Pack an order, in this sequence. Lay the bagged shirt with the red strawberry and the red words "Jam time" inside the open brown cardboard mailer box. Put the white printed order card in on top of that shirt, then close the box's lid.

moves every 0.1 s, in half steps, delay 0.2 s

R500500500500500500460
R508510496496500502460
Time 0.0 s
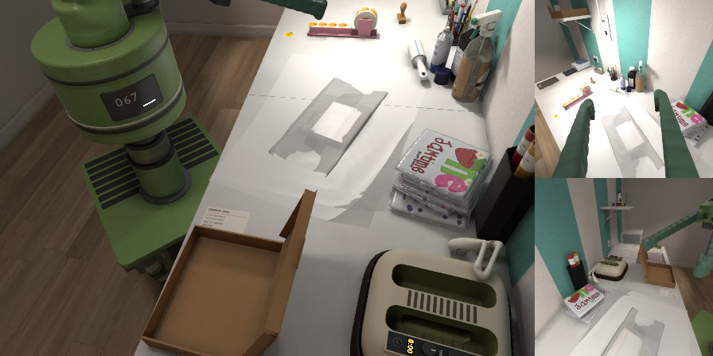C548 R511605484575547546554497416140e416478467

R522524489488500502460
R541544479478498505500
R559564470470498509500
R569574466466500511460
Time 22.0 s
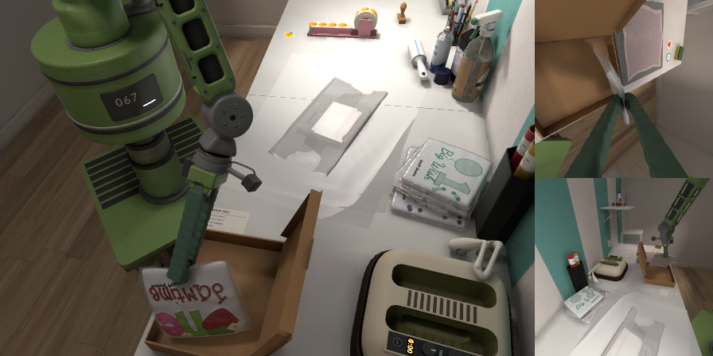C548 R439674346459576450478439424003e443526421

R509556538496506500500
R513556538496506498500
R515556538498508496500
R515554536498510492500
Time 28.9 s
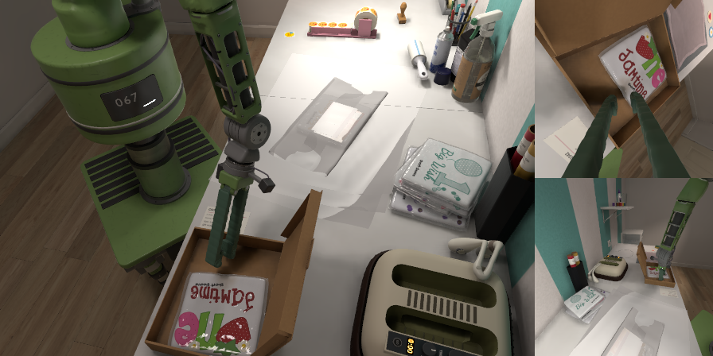C548 R451704375474585455456448427032e456536426

R496466516500464502500
R502492516500464502500
R506504518500464502500
R508504518498464500500
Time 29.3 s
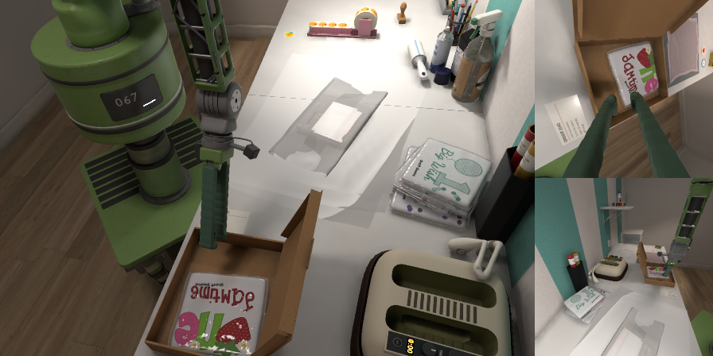C548 R449694379487586450478448417032e452527428

R508504518498464500500
R506506518500464500500
R506506518500464500500
R507504520500464498500
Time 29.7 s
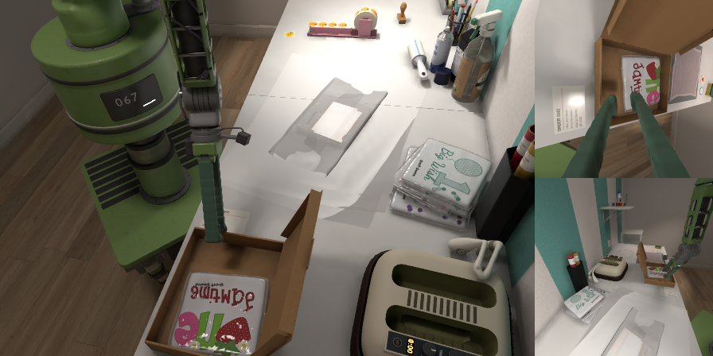C548 R451694383499585447499447415032e451527427

R507504520500462498500
R506504518500462500500
R509504520500464500500
R507504520500464498500
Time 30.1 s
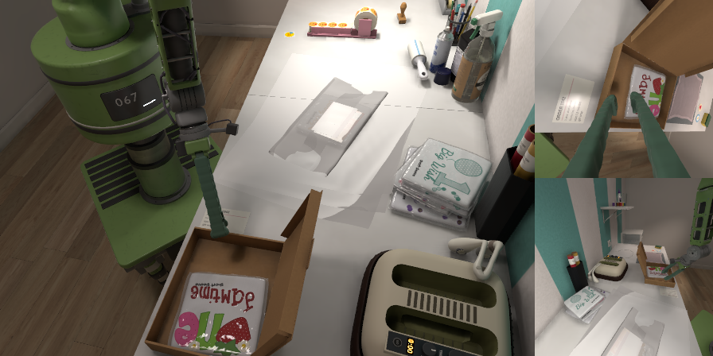C548 R452696388515585449525447419032e447530421

R507504520500462498500
R507506520500462498500
R507504520500464498500
R507504520500464498500
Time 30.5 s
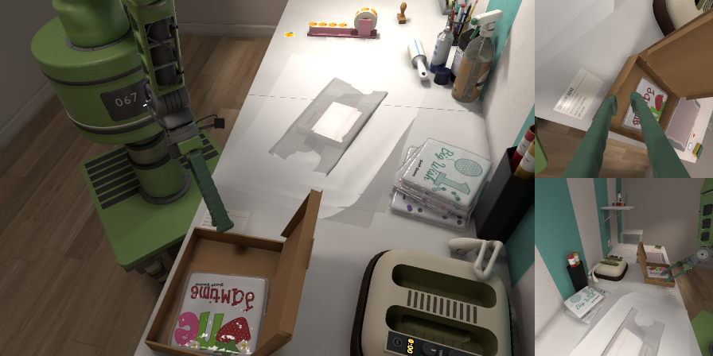C548 R454696392527585454543447427032e442531416

R507504520500462500500
R505504520500462500500
R505504520500462498500
R507504520500464498500
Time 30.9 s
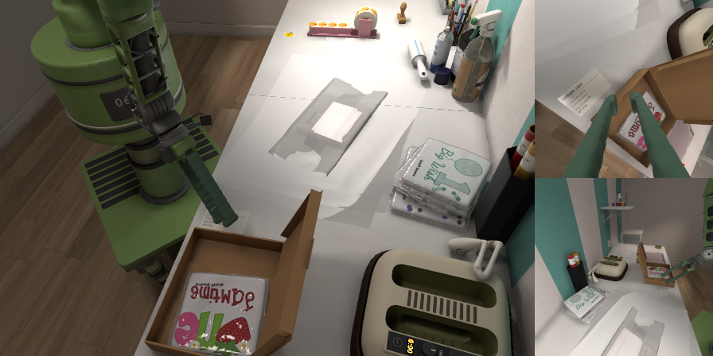C548 R455697397540584464564446445032e432533408

R507504520500464498500
R509504520500462498500
R505504520502462498500
R505504520502464500500
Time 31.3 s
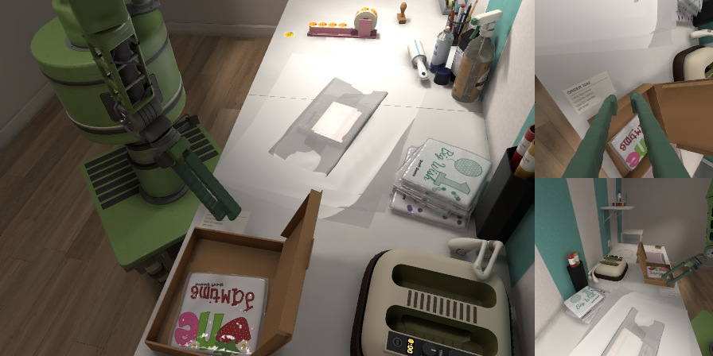C548 R457698400548584474574445462032e426534404

R507504520500464500500
R507504522500462498500
R505504522502462498500
R505504520502464500500
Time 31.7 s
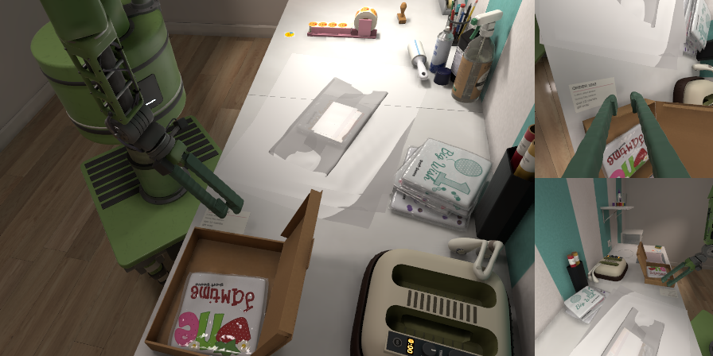C548 R458699406554583490582445487032e418535400

R504504516500472500500
R502502512500480498500
R500502506500488500500
R500500502500496500500
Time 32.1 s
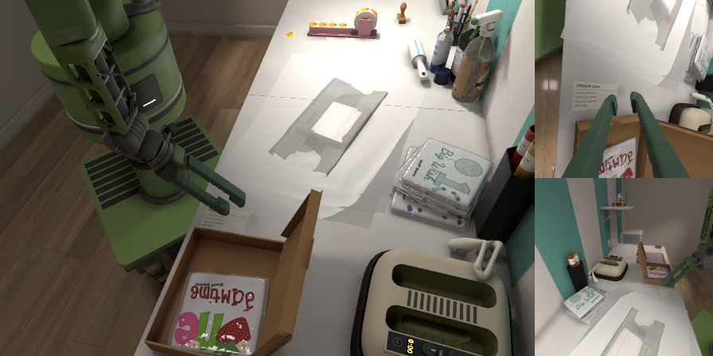C548 R459700409556583503583444505032e416535399

hold
hold
R504544500
R506582500
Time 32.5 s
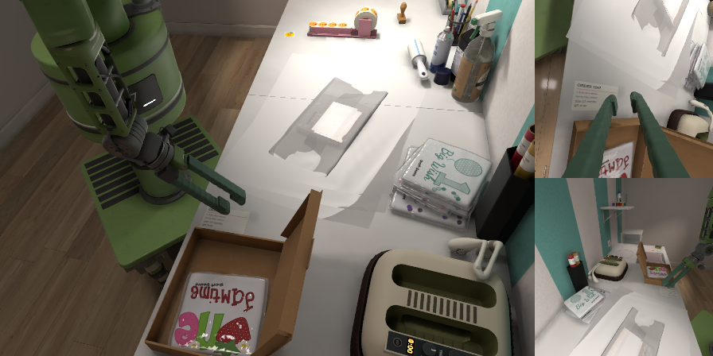C548 R459700410556583506582444509032e415535399

R504574502
R500540500
R498514502
hold
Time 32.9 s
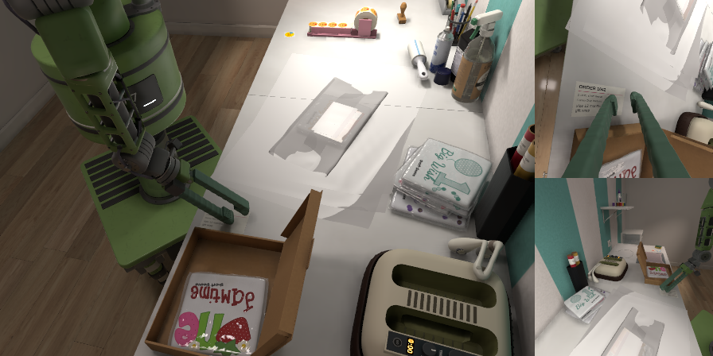C548 R460713410556583506582444509032e417549395

R502504498
hold
R498504500
R486502502
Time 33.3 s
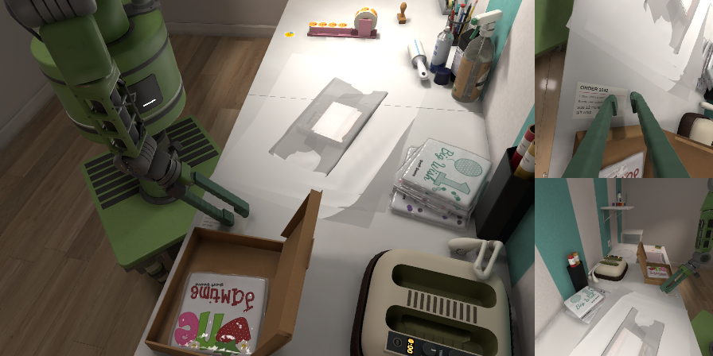C548 R459714410556583506582444509032e417549395

R472502507
R462502511
R462504511
R462504511
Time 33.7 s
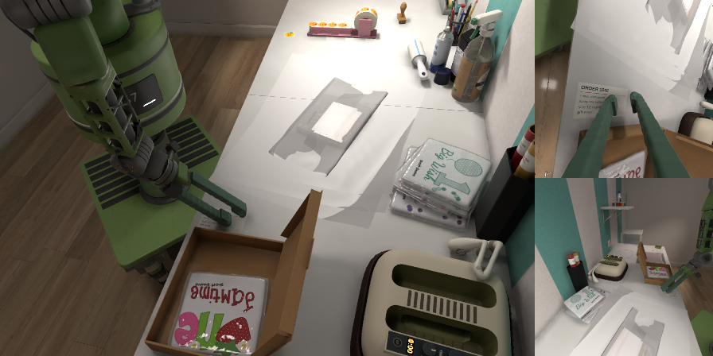C548 R456714411556583506582444509032e413550393

R460502511
R460502513
R462504513
R462504511
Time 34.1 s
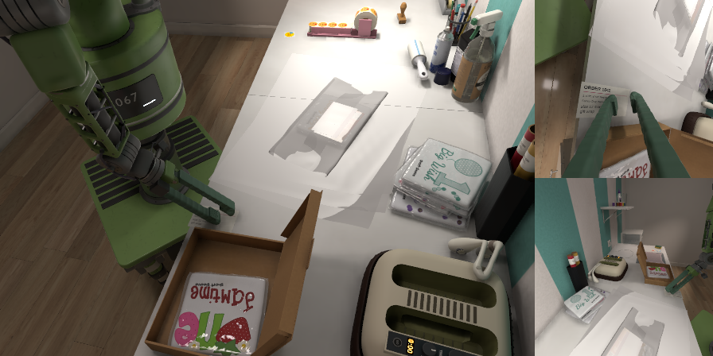C548 R448714413556583505582444509032e404550390

R462498509502500500513
R466478507504500488500
R468456505503500474500
R444462501503500468500
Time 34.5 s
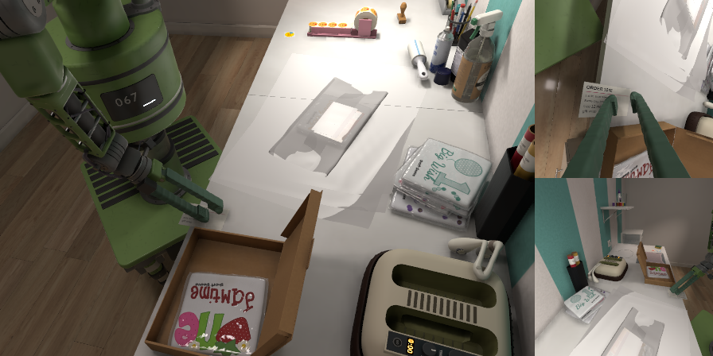C548 R440713415557582506581442509032e392551388

R420482500503500468500
R408494500503498470500
R408498500503498470500
R418512502503500470500
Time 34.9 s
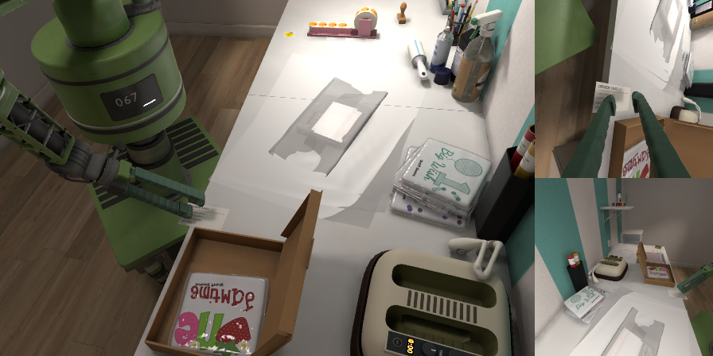C548 R426707415575566507566425507044e356559390

R432532502503500472500
R462560503503498474500
R488576502503498478500
R502554502
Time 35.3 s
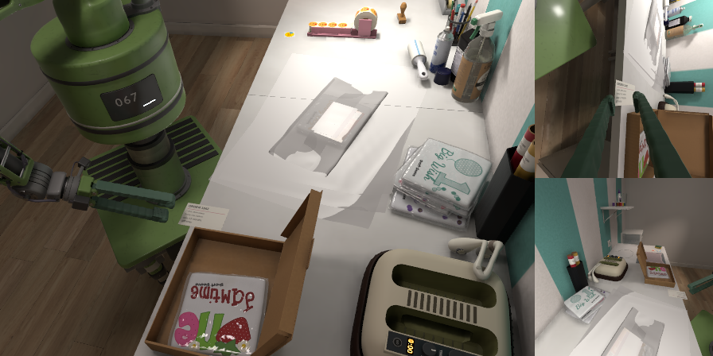C548 R410711415587548509547412505044e331580399

R502520500500500498500
hold
hold
hold
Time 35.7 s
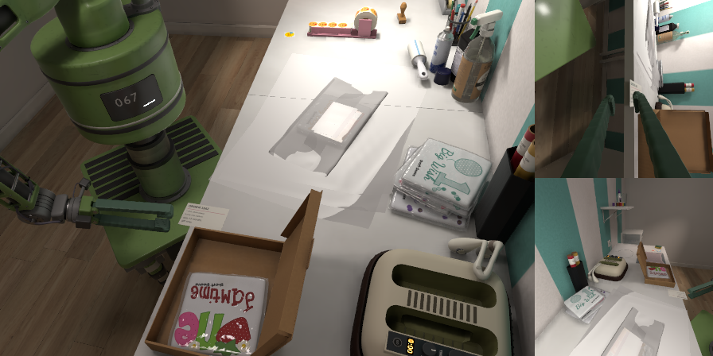C548 R409720415591540510539408504044e330591400

hold
R526502503
R552504505
R564504506
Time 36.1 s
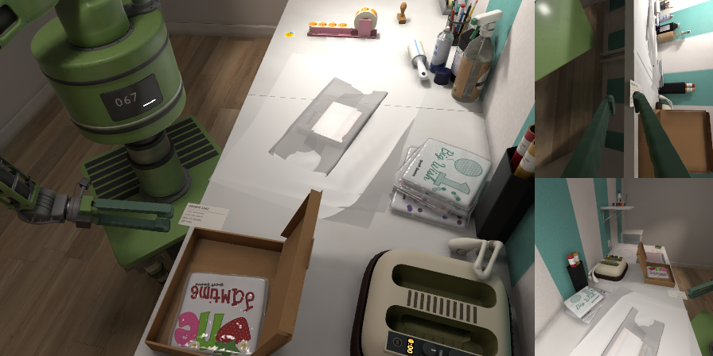C548 R410720415591540510540409504044e332591399

R558500506500502500484
R534490505
R512480502500500500468
R500472500
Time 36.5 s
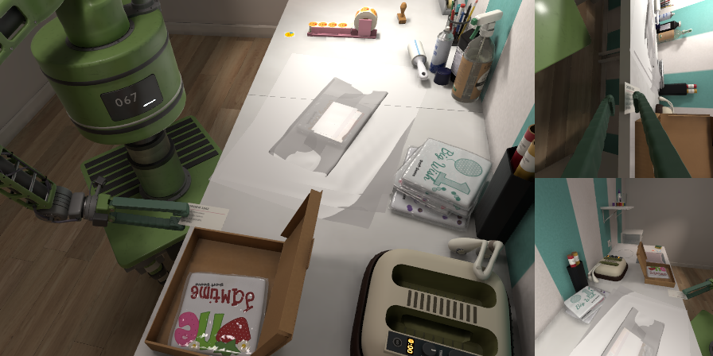C548 R422720417591541510540409504044e342591395

R498472500500500500460
R500478500500500500461
R500484498
R500490500500500498500
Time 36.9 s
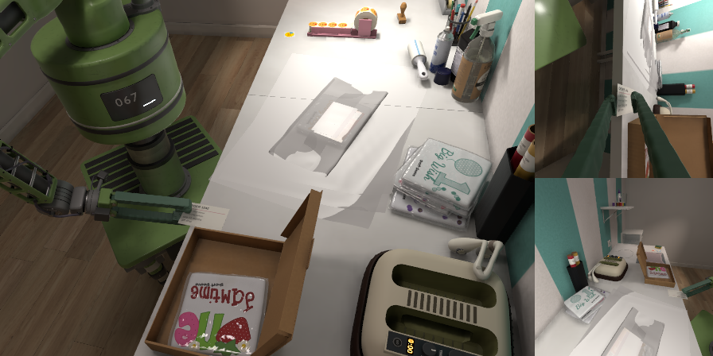C548 R423715417591541510541409504026e342585394

R500490500
R500476500
R500460500
R500452500
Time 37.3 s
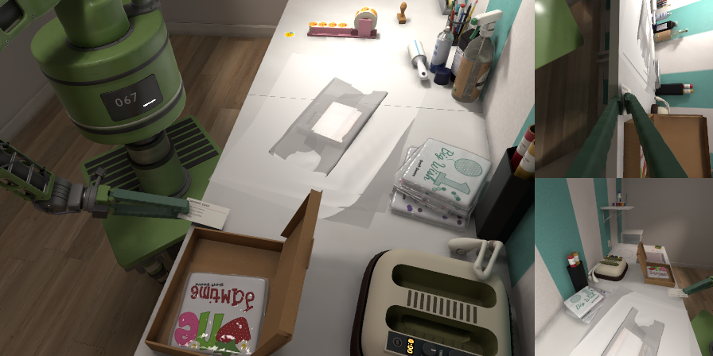C548 R423712417591540510540409504000e341582394

R500454500
R500472500
hold
hold
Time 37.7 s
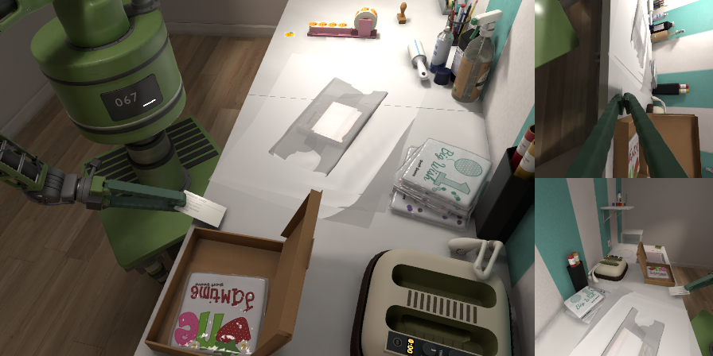C548 R423703417591541509541409504000e341573393

hold
R502470496500516504500
R504440492500530506500
R506430486500534506500
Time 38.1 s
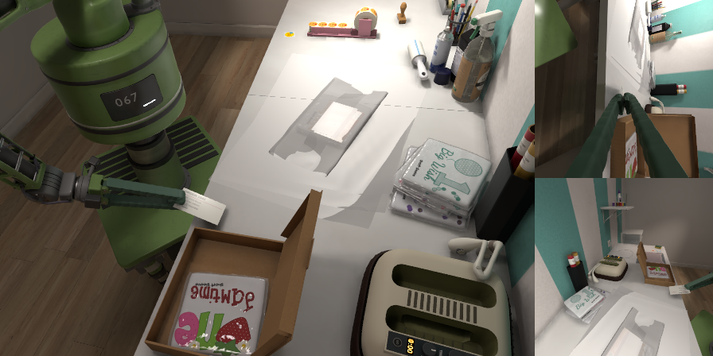C548 R423702417591540510540409504000e341574393

R511434474500534504500
R519444459500536504500
R525452451500536504500
R529464443500536502500
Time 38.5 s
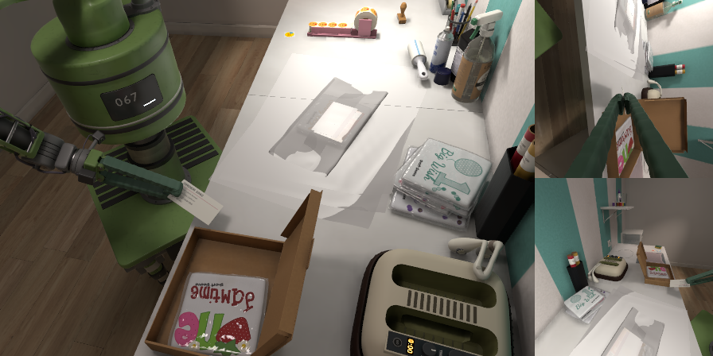C548 R425687412588546485545411492000e341557395

R530474437500536500500
R530482435500536500500
R530488435500538502500
R532494433500538502500
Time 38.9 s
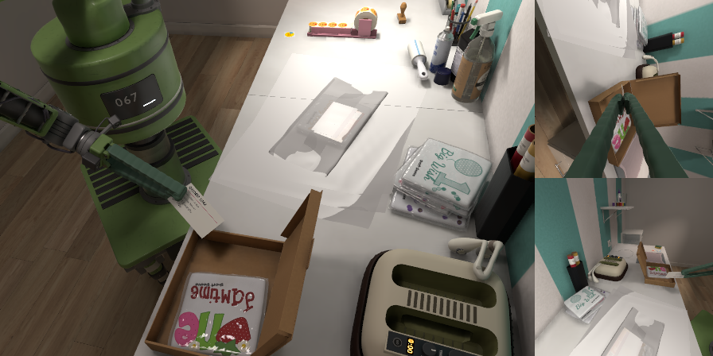C548 R431680400580548464544413479000e358552390

R532498431500538500500
R532500431498538500500
R532502433498538502500
R534502433498540502500
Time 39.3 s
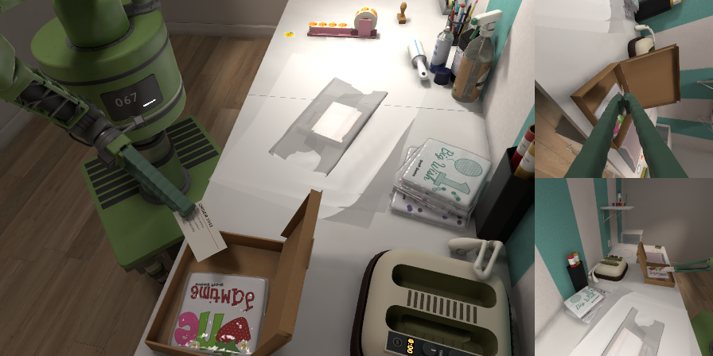C548 R438679385567550445538413467000e388551388

R534504433500540500500
R534506433500538500500
R532512433500538500500
R528522439498540500500
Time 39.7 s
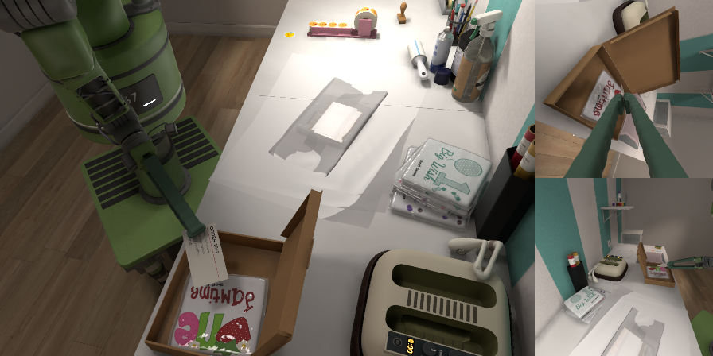C548 R445679371549550429528414458000e421548397

R527536449500538500500
R519560463500524500500
R511580474502510500514
R506576484
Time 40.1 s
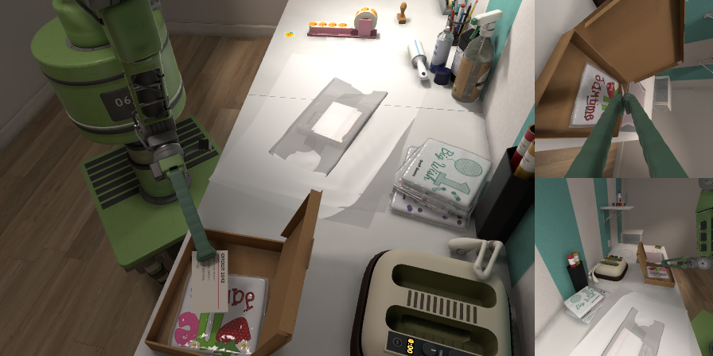C548 R451685359529549418516413453000e441552407

R504554492
R502528500
hold
hold
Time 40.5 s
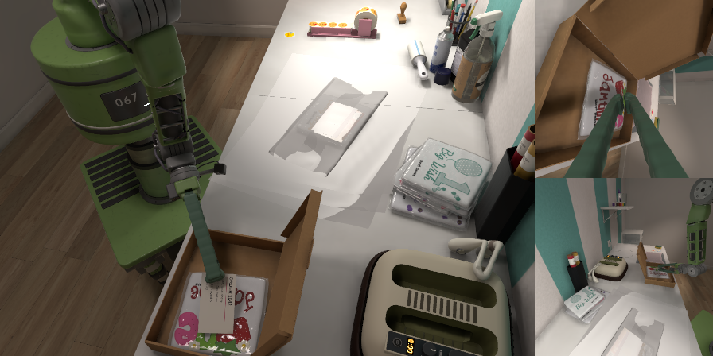C548 R452699356527550418515413453012e443564406

hold
hold
hold
R496516512504500502500
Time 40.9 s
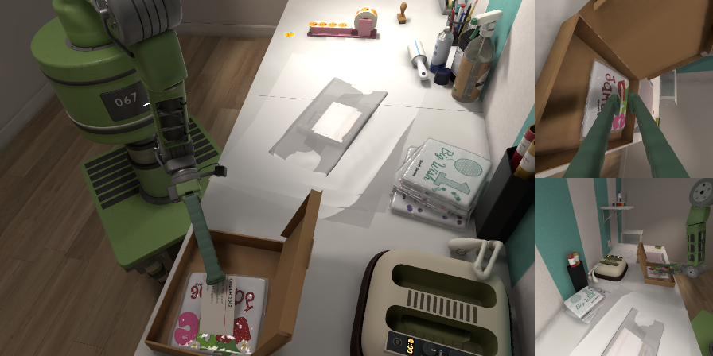C548 R452699356527550418515413452020e442564406

R493532524510500506500
R489534534516500506500
R487524538522500507500
R487500538528500509500
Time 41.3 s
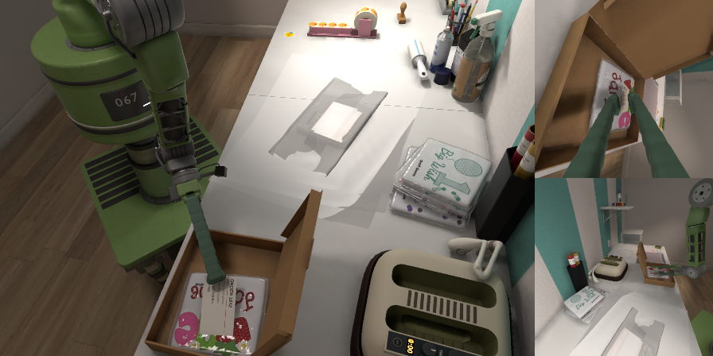C548 R450704360526556421518417447020e443564406

R489472534530500509500
R491440524532500509500
R494422514530500509500
R498442506520500507500
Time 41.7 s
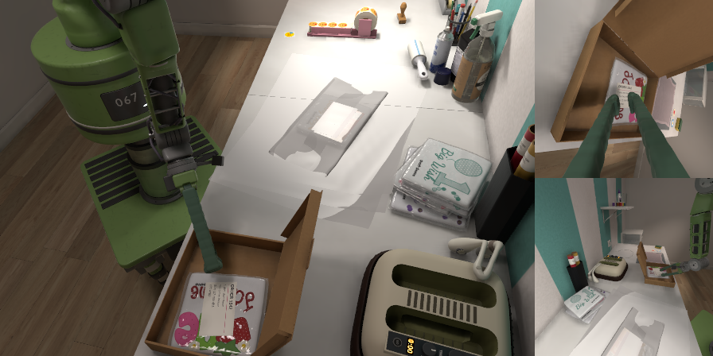C548 R448699367522573435523431431020e439544408

hold
hold
hold
R520468493492496514480
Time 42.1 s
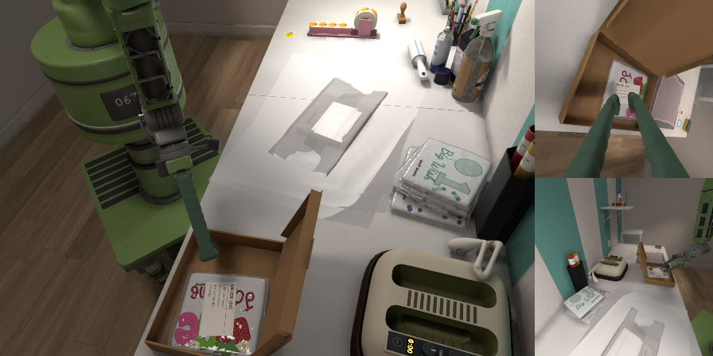C548 R448692368519579442525439425020e435530411

R542438487485494526500
R558420484485496530500
R560414484489502528500
R562410482495508520500
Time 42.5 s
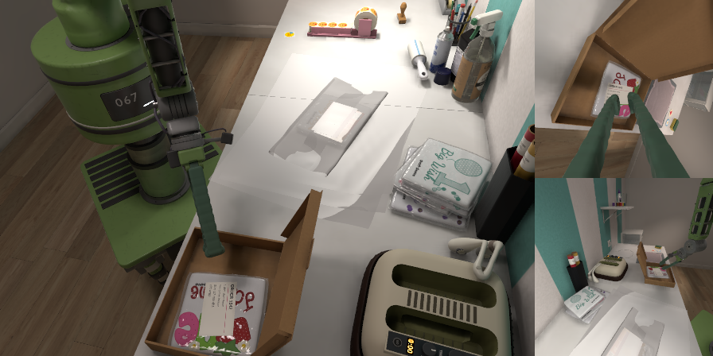C548 R455681366510576436537437431014e443522423

R566412484500512512500
R566414484506514502500
R566416484510516494500
R568418484514516486500
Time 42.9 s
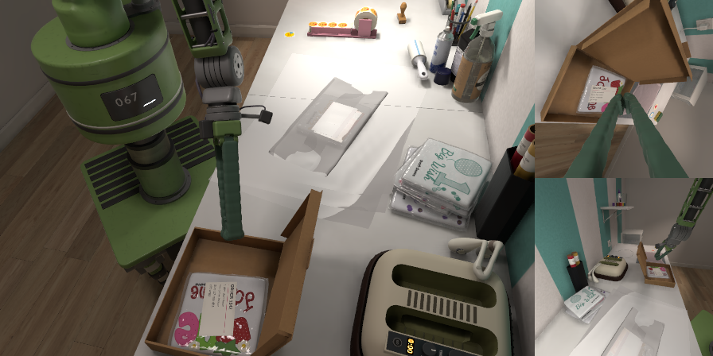C548 R468664363498576435538440430000e445511435

R574420484517514480500
R578426480519510473500
R585438478517508472500
R595460474512504482500
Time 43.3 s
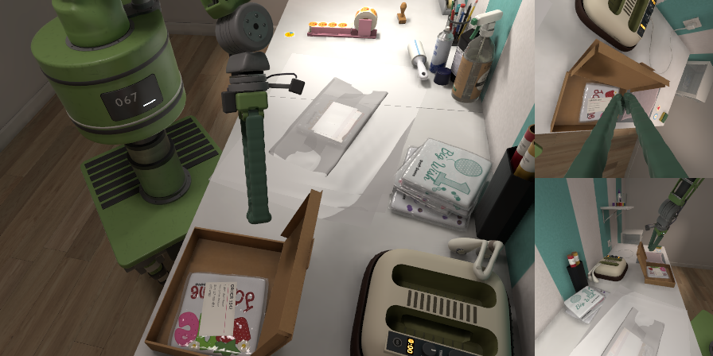C548 R485644359503584445521446419000e438499443

R603484471
R607502471500500498500
R601512475
R570546482
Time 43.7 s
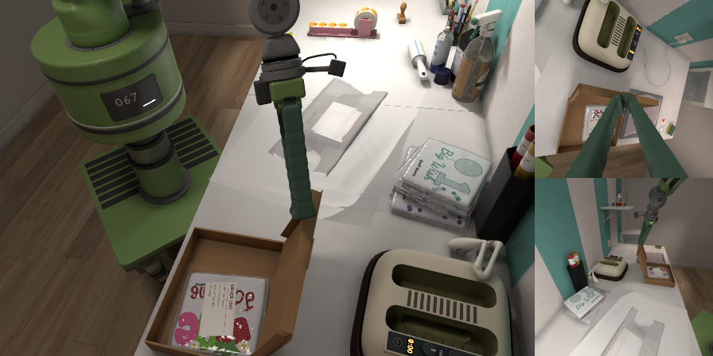C548 R508639353508586450515449415000e443505440

R534580489
R490582500
R454560511
R426528520
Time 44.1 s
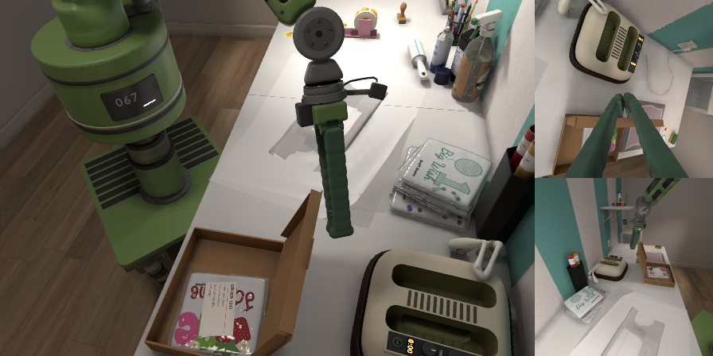C548 R516653351508586449515449415000e452517437

R417504522
R411496524
R409496524
R405502520
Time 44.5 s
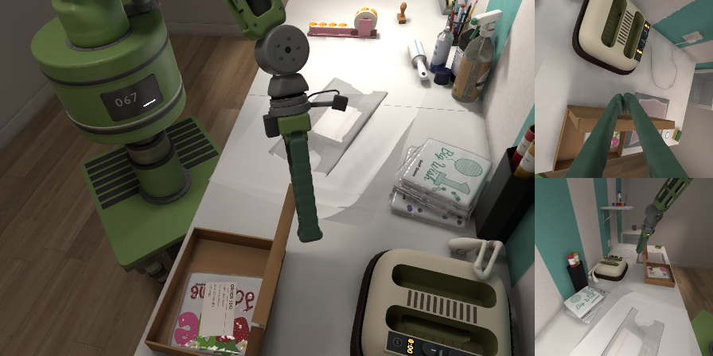C548 R502656355509585449515448416000e447512436

R398510517
R392518515
R392524513
R394536513
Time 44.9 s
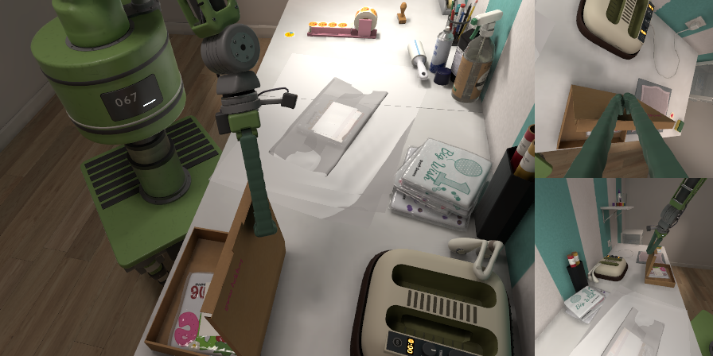C548 R481656359510585449515448416000e438504436

R398544511
R404554510
R410562508
R418574508
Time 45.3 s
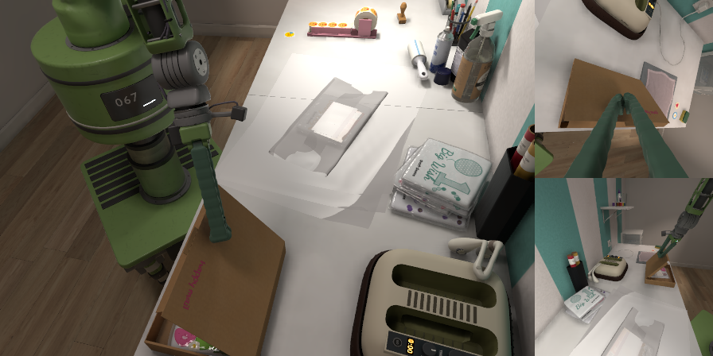C548 R455666362510585449515448416000e429504428

R426582504
R438590502
R448594499
R466588493
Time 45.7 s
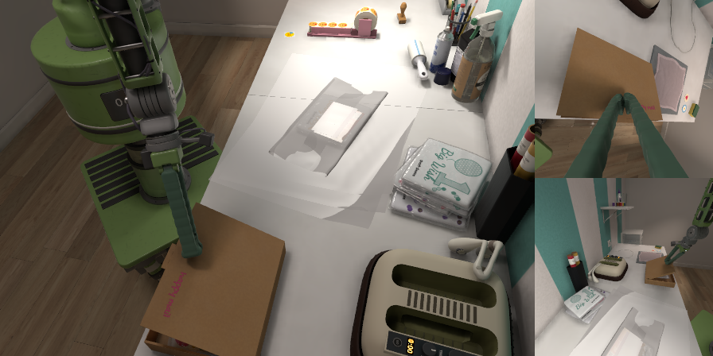C548 R439684363509586449515448416000e426517414

R480578491
R492560494
R498542498
R500520500
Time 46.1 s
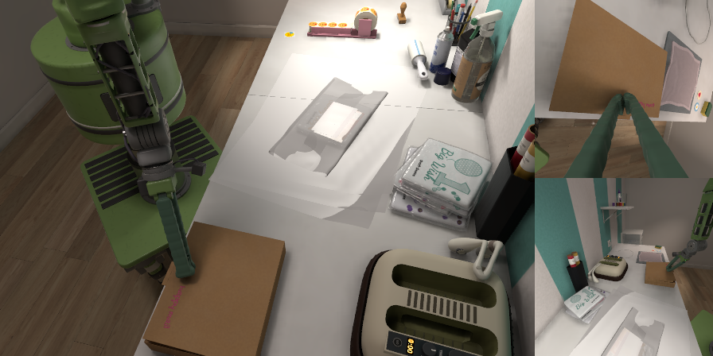C548 R434701361509586449515448416000e426533404

R500506500
hold
hold
R498454508500500500540
R496408518500500500540
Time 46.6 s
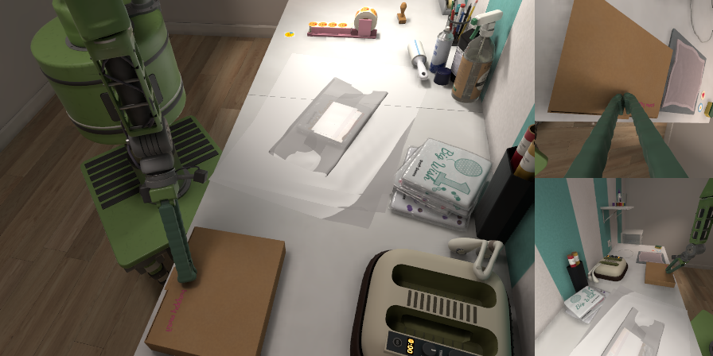C548 R434703361509586449515448416000e426536403

R497388528500500500540
R495394532502500500540
R495398532502500500540
R493404532500500500540
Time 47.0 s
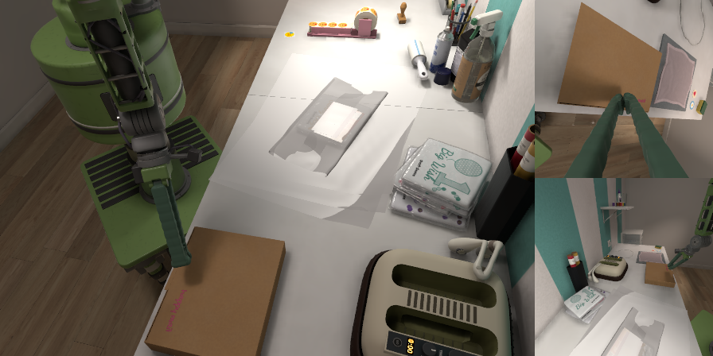C548 R433685366509585449515448416002e422515414

R495440522500500502540
R498480508500500502540
R502500498500500500539
hold
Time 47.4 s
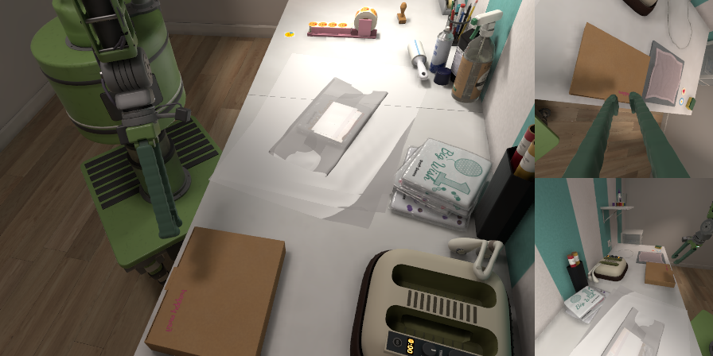C548 R432668371509586449515448416035e418502424

hold
hold
hold
hold
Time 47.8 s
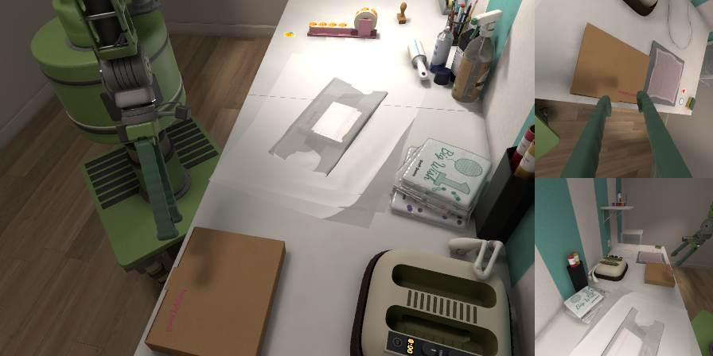C548 R432668371509586449515448416070e418502424

hold
hold
hold
hold
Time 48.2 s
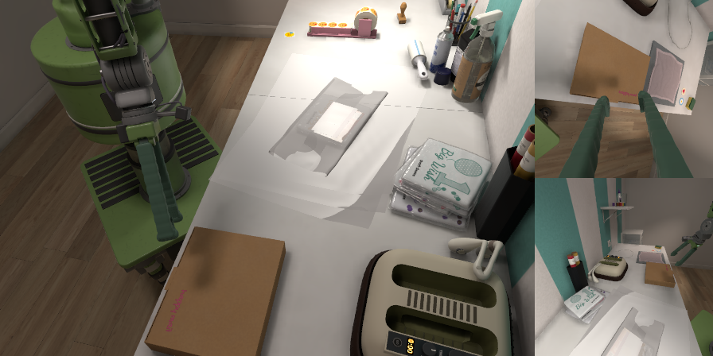C548 R432668371509586449515448416070e418502424

hold
hold
hold
hold
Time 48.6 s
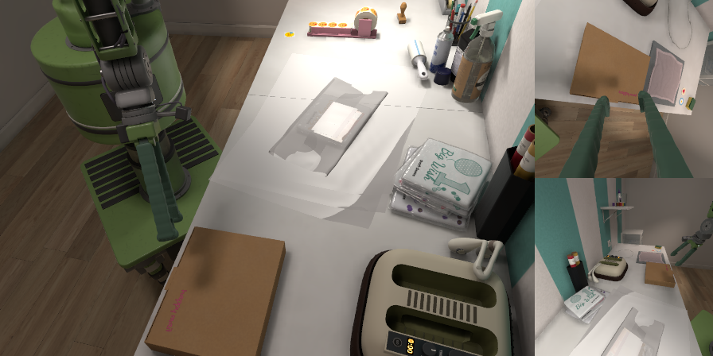C548 R432668371509586449515448416070e418502424

hold
hold
hold
hold
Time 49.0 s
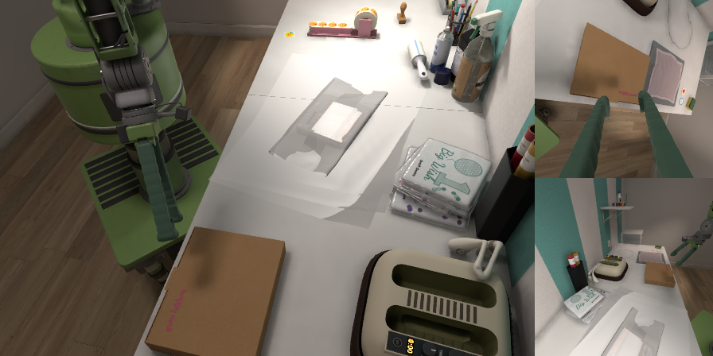C548 R432668371509586449515448416070e418502424

done
